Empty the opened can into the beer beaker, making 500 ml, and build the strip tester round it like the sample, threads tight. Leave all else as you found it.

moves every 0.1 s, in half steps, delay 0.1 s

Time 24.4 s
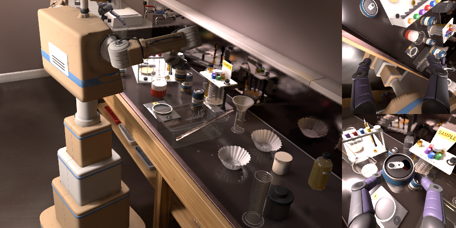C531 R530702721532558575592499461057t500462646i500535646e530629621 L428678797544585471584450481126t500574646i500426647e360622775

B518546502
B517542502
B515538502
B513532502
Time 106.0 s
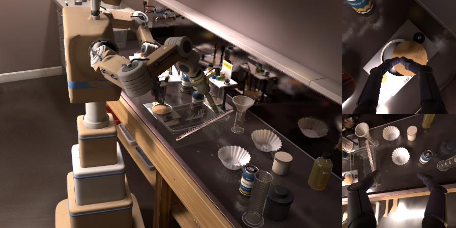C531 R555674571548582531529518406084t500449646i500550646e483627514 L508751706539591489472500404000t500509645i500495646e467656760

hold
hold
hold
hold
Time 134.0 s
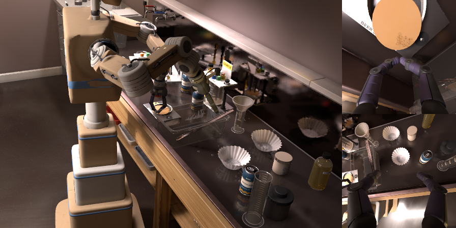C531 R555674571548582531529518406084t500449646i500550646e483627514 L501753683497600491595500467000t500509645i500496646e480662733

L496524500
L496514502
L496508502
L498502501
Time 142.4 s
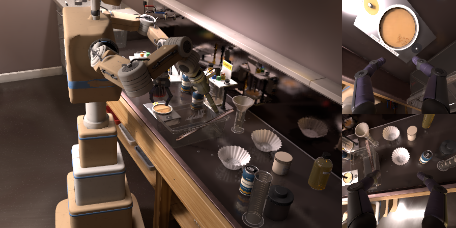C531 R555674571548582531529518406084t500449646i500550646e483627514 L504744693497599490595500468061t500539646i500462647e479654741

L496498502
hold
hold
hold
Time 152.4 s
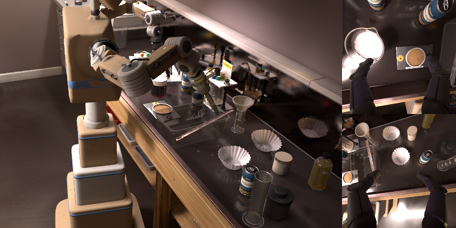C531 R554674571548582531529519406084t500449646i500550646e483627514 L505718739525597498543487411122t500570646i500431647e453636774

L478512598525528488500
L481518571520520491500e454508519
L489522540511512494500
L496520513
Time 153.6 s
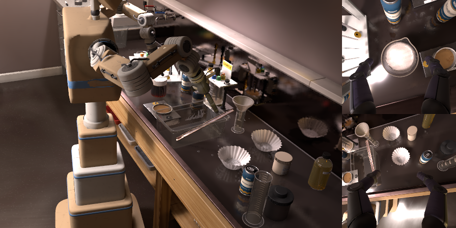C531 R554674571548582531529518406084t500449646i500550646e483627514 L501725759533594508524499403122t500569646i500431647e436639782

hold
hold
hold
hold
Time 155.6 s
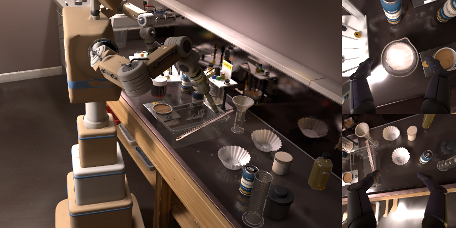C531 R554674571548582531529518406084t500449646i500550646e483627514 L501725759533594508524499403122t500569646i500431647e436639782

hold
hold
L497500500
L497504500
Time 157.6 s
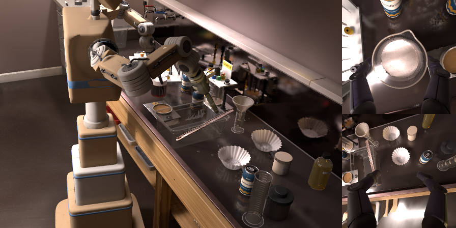C531 R554674571548582531529518406084t500449646i500550646e483627514 L501737759533594509524501403122t500569646i500431647e438646782

hold
hold
hold
hold
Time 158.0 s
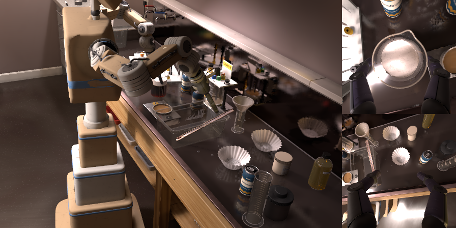C531 R554674571548582531529518406084t500449646i500550646e483627514 L501737759533594509524501403122t500569646i500431647e438646782

hold
hold
hold
hold
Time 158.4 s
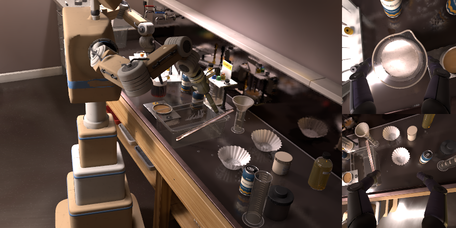C531 R554674571548582531529518406084t500449646i500550646e483627514 L501737759533594509524501403122t500569646i500431647e438646782

hold
hold
hold
hold
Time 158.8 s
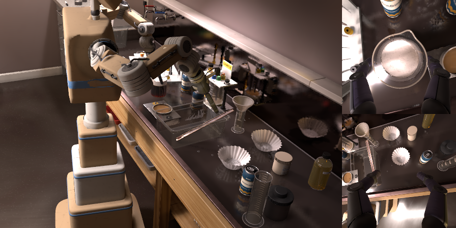C531 R554674571548582531529518406084t500449646i500550646e483627514 L501737759533594509524501403122t500569646i500431647e438646782

hold
hold
hold
hold
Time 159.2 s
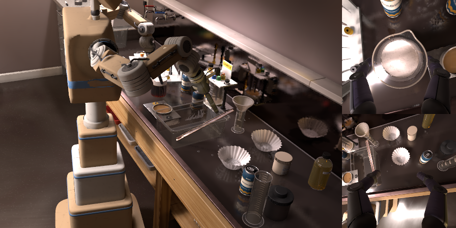C531 R554674571548582531529518406084t500449646i500550646e483627514 L501737759533594509524501403122t500569646i500431647e438646782

hold
hold
hold
hold
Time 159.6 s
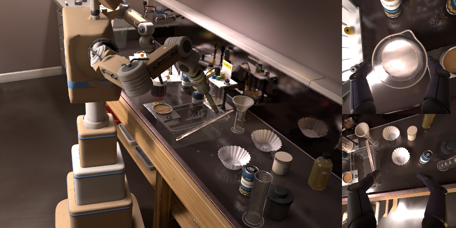C531 R554674571548582531529518406084t500449646i500550646e483627514 L501737759533594509524501403122t500569646i500431647e438646782

hold
hold
Lt500495500i500505500
hold
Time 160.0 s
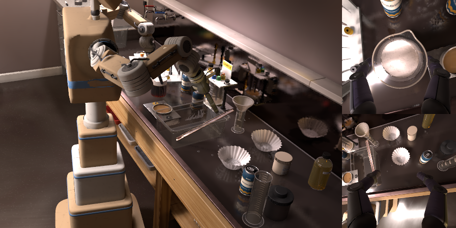C531 R554674571548582531529518406084t500449646i500550646e483627514 L501737759533594509524501403120t500568646i500432647e438646782

Li500505500
Lt500498500i500505500
Lt500498500i500505500
Li500505500
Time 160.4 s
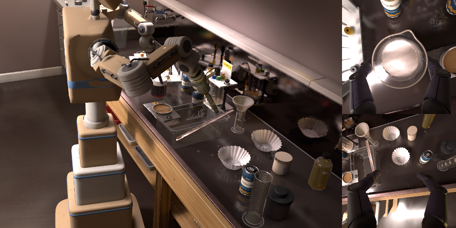C531 R554674571548582531529518406084t500449646i500550646e483627514 L501737759533594509524501403109t500564646i500438647e438646782

Lt500497500i500505500
Lt500497500i500505500
Lt500497500i500505500
Lt500497500i500505500
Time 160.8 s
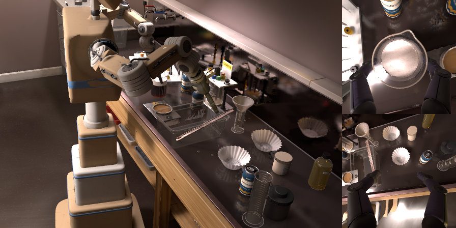C531 R554674571548582531529518406084t500449646i500550646e483627514 L501737759533594509524501403098t500560647i500445647e438646782

Lt500497500i500505500
Lt500497500i500505500
Li500501500
Lt500492500i500515500
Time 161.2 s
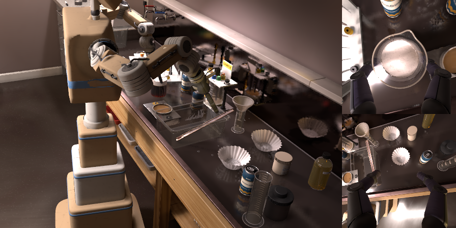C531 R554674571548582531529518406084t500449646i500550646e483627514 L501737759533594509524501403093t500557646i500448646e438646782

Lt500478500i500535496
Lt500465497i500552488
Lt500465497i500552487
L497494500t500464495i500554485
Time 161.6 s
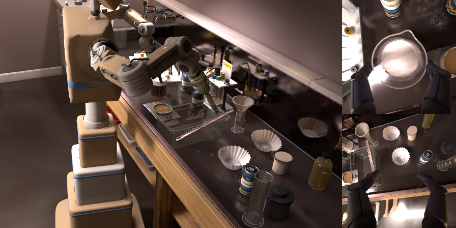C531 R554674571548582531529518406084t500449646i500550646e483627514 L501738759533594509524501403087t500553646i500450647e439646781

L497486500
L499464501
L501444493
L507434470500498500500
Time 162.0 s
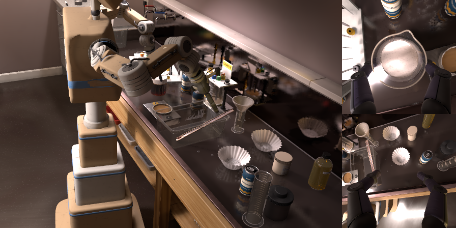C531 R555674571548582531529518406084t500449646i500550646e483627514 L501734760533594509524501403087t500552646i500449647e438645782

L515442445500494500500
L523460422500492500500e576476465
L524478409500490500500e592480450
L521482401500488500500e598482436
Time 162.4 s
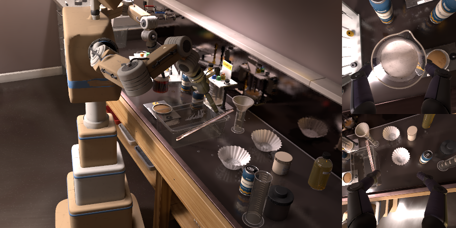C531 R555674571548582531529518406084t500449646i500550646e483627514 L506724744533594511529501404087t500552646i500449647e452638775

L514486399500488500500e596476423
L508486399499488499500e589464414
L505486399499486499500e582460404
L501488401500484500500e574458391
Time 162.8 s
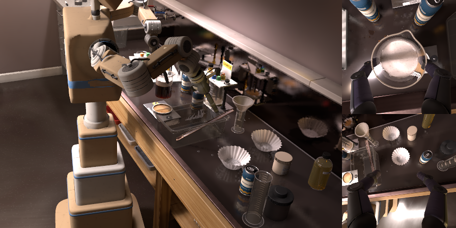C531 R555674571548582531529518406084t500449646i500550646e483627514 L508723726532594513537500407087t500552646i500449647e466634763

L495492407499484501500e560458386
L493498421500486500500e544476403
L492506439499490499500e530500426
L492516470e515512464
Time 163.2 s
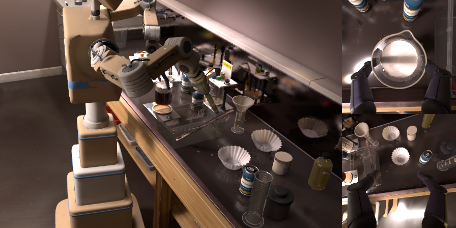C531 R555674570548582531529519406084t500449646i500550646e483627514 L508723707530594517547501411087t500552646i500449647e480627740

L496520493
L497512503500500500500
L496504501
hold
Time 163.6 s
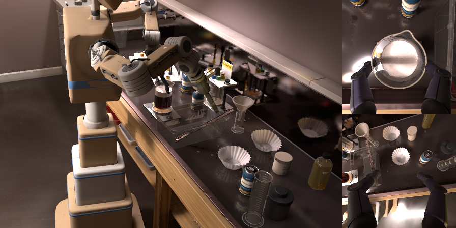C531 R555674571548582531529518406084t500449646i500550646e483627514 L508728705530594517548501412087t500552646i500449647e482630735

hold
hold
hold
hold
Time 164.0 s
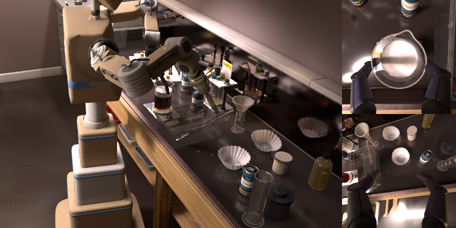C531 R555674571548582531529519406084t500449646i500550646e483627514 L508728705530594517548501412087t500552646i500449647e482630735

L499496501
L497500500
L497504500
L497508500
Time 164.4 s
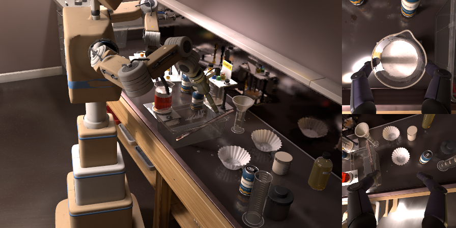C531 R555674571548582531529518406084t500449646i500550646e483627514 L508729705530594517548501412087t500552646i500449647e482631735

L497510500
L497512500
L497508500
L496504501
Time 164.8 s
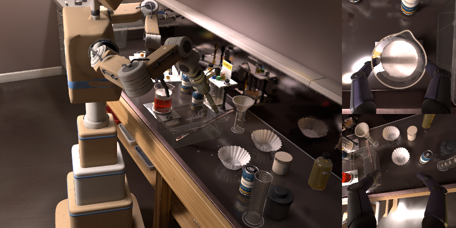C531 R555674571548582531529518406084t500449646i500550646e483627514 L508733705530594517548501412087t500552646i500449647e483634734

L496500501
L496498501
hold
hold
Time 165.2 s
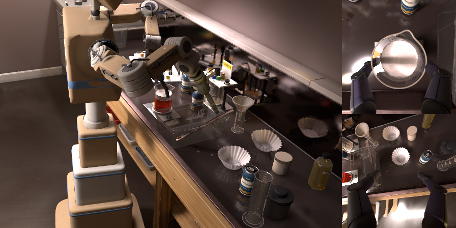C531 R554674571548582531529519406084t500449646i500550646e483627514 L508733704530594517548501412087t500552646i500449646e483635734

hold
hold
L497502503t500470497i500550488
Lt500486500i500524499
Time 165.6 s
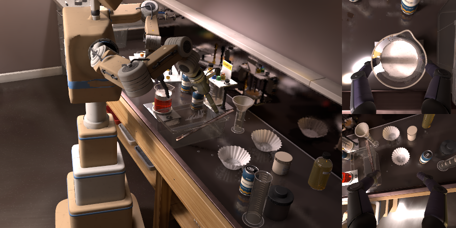C531 R555674571548582531529518406084t500449646i500550646e483627514 L508733704530594517548501412087t500552646i500449646e483635734

Lt500501500i500499500
Lt500502500i500497500
Lt500504500i500496500
Lt500512500i500488500
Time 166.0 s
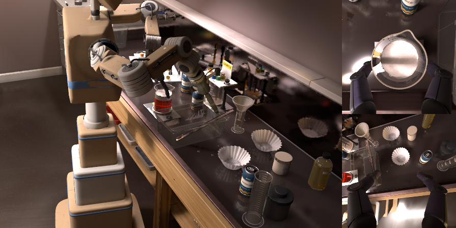C531 R555674571548582531529518406084t500449646i500550646e483627514 L508734704530594517548501412093t500556645i500446646e483635734

Lt500514500i500486500
Lt500514499i500489500
Lt500503500
Lt500498501i500499500
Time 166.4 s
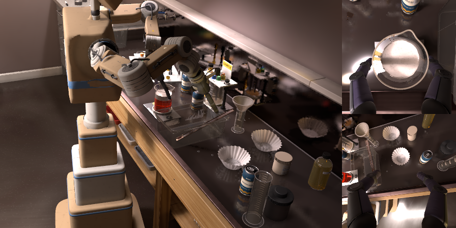C531 R554674571548582531529518406084t500449646i500550646e483627514 L508734705530594517548501412122t500571645i500433647e483635734

hold
hold
Lt500499500
L497490500
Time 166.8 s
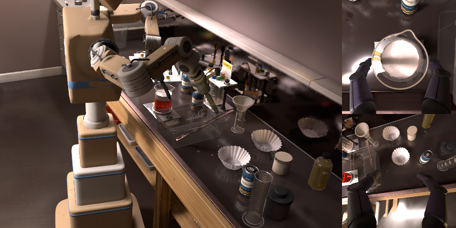C531 R555674571548582531529518406084t500449646i500550646e483627514 L508734705530594517548501412119t500568646i500433647e483635734

L497480500
L497462503
L497446503
L497448500
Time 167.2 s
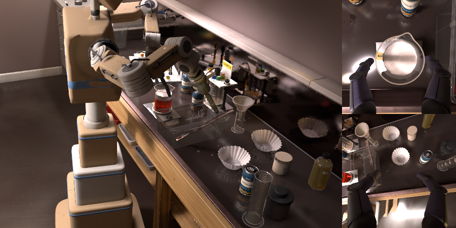C531 R555674571548582531529518406084t500449646i500550646e483627514 L508728705530594517548500412119t500568646i500433647e482632735

L496464501
L499478501
hold
L499496501
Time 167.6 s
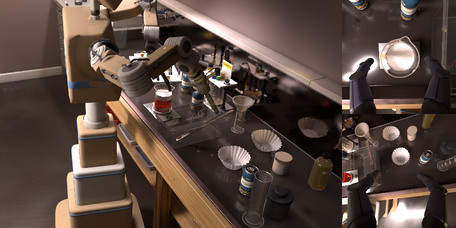C531 R555674571548582531529518406084t500449646i500550646e483627514 L508722705530594517548500412119t500568646i500433647e481626736

hold
Lt500498500i500502500
L496494501496494501500t500488500i500512500
L494488503492486503500i500512500
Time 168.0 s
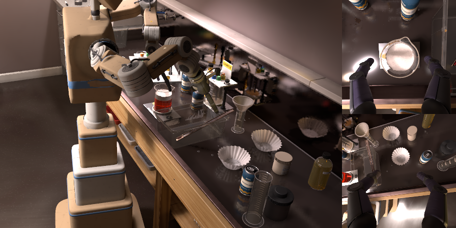C531 R555674571548582531529518406084t500449646i500550646e483627514 L508722705530594517548500412116t500566646i500434647e481626736

L489482509485472505500t500491500i500512500
L483476517476458508500t500495500i500512500
L481476534475448512500t500496500i500512500
L478482551478442517500t500495500i500512500
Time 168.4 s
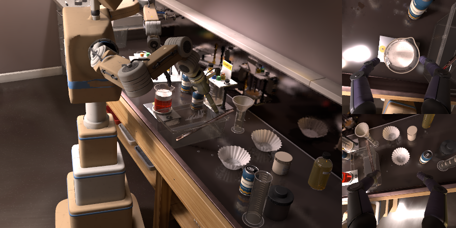C531 R555674571548582531529519406084t500449646i500550646e483627514 L506718707522597510568492427089t500554646i500449647e478625742

L474490567481440520500t500493500i500512500
L469496576483440520500t500492500i500512500e456490560
L465500583486438520500t500492500i500512500e454486553
L462502586489436520500t500492500i500511500
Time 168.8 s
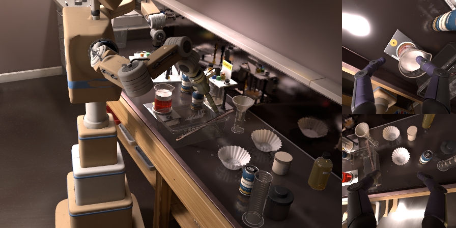C531 R555674571548582531529519406084t500449646i500550646e483627514 L499717723503600502595497470064t500545646i500465647e467623760

L461506587489438520500t500492500i500505500
L458510590490436519500t500489500i500504500
L455512590492436517500t500488500
L452514590492436517500t500495499i500510498
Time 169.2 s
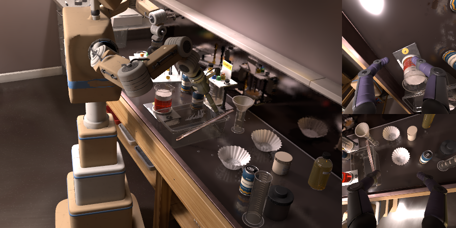C531 R555674571548582531529519406084t500449646i500550646e483627514 L491719741491599493598510516046t500533646i500471647e455627772

L452516587493436516500t500499500i500501500
L453516580496440513500t500498500
L460512564496452510500
L474506541497470506500
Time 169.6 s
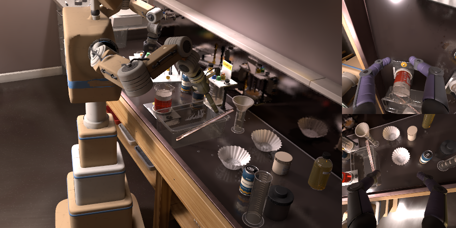C531 R554674571548582531529518406084t500449646i500550646e483627514 L482722757487598484583520552041t500530646i500473647e445631778

L485502521500484503500
L493500507501494501500
hold
hold
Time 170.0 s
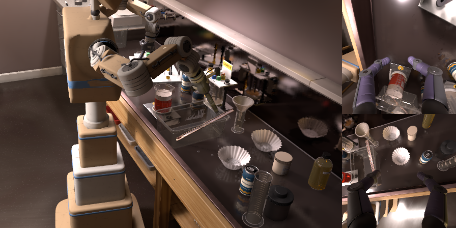C531 R554674571548582531529518406084t500449646i500550646e483627514 L480723761486597481576522561040t500529646i500472647e440633781

hold
hold
R497496500 L497496500
R497486500e507498501 L499486499e504496499
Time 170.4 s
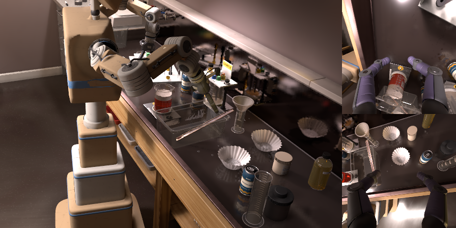C531 R554674571548582531529518406084t500449646i500550646e483627514 L480723761486597481576522561040t500529646i500472647e440633781

R497472500e511490503 L499472499e503492500
R497460500e511478503 L497460500e501484501
R497448500e513468504 L497448500e501478501
R497442500e511464505 L497444500e503472500
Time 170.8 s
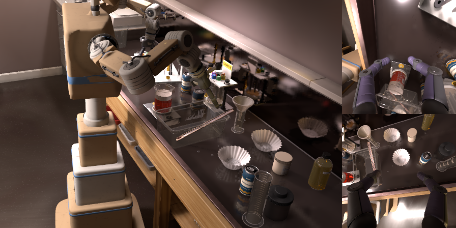C531 R554666571548582531529518406084t500449646i500550646e484623514 L480715761487597482576522561040t500529646i500472647e440629781

R497450500e510466504 L497452500e503474500
R497458500e509468503 L497460500e504472499
R497456500e509466503 L497456500e504464499
R497452500e510464504 L499452499e504458499
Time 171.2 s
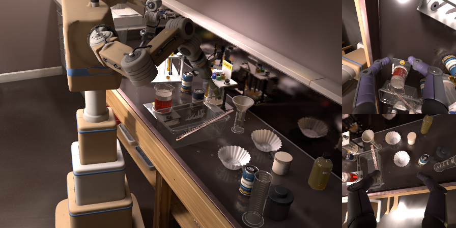C531 R554658571548582531529518406084t500449646i500550646e486618515 L480707761486597481576522560040t500529646i500472647e439625781

R497454500e507464504 L499452499e507456498
R497458500e507468504 L496458499e506462497
R497464500e507474504 L496466499e507468498
R497466500e506472503 L497468500e506466497
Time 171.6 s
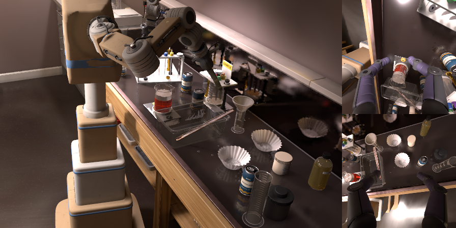C531 R554649571548582531529518406084t500449646i500550646e486611515 L480698761486597482576522561040t500529646i500472647e439616781

R497474500e503472500 L497474500e507470498
Re500482500 Le506484497
hold
hold
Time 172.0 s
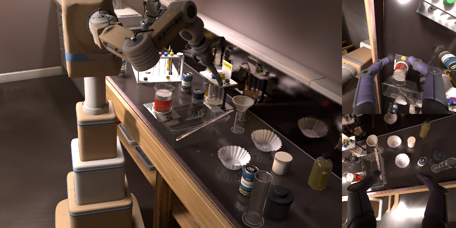C531 R554645571548582531529518406084t500449646i500550646e486605515 L480694761486597481576522560040t500529646i500472647e439610781

hold
hold
B500500499
B497503494
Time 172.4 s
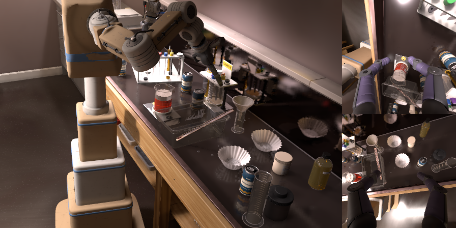C531 R554645571548582531529518406084t500449646i500550646e486605515 L480694761486597481576522560040t500529646i500472647e439610781

B493508484
B488514473
B484520463
L495498503 B479525453
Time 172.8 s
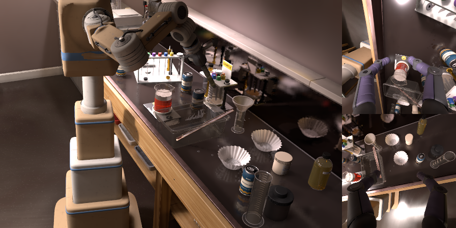C531 R546645566549582528523519405084t500449646i500550646e477605515 L482694760485597482580522556040t500529646i500472647e442610783

B476529445
B473534436
B471538430
B468541424
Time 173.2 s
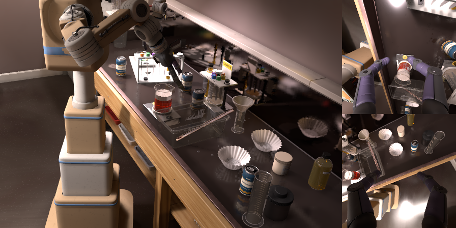C531 R517645557554582519507519402084t500449646i500550646e443605518 L488694760483597485588522541040t500529646i500472647e451610788

B467542422
B467542421
B466544418
B467543420
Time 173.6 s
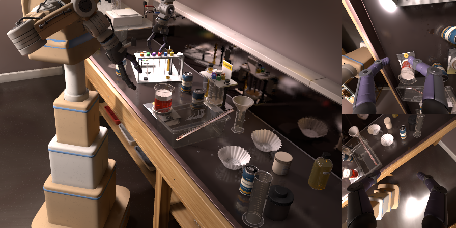C531 R476645554557582506484519403084t500449646i500550646e397605532 L495694757479597490595522520040t500529646i500472647e466610793

B467542422
B469540427
B472537432
B475532440
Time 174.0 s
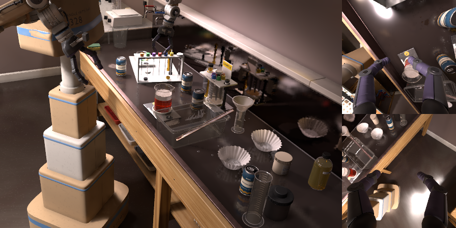C531 R438645559557582493462519409084t500449646i500550646e354605556 L501694753478597494597522498040t500529646i500472647e482610794

B477528447
B481522457
B486517467
B490512477
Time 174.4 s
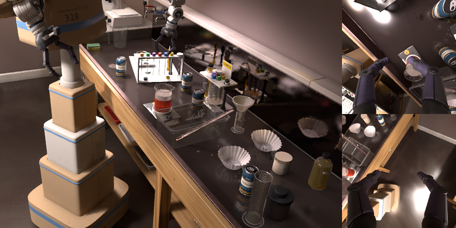C531 R414645567555582485449518416084t500449646i500550646e329605578 L505694749477597498596522484040t500529646i500472647e493610792

B495506489
hold
hold
hold
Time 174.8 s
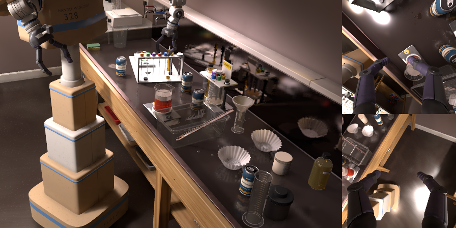C531 R409645569554582483447518417084t500449646i500550646e323605585 L506694749477597498596522481040t500529646i500472647e496610792

hold
hold
hold
hold
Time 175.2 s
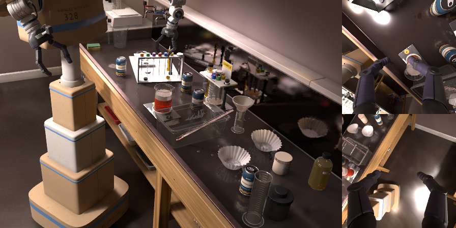C531 R409645569554582483447518417084t500449646i500550646e322605585 L506694748477597498596522481040t500529646i500472647e495610792

hold
hold
hold
L502500516500492500500
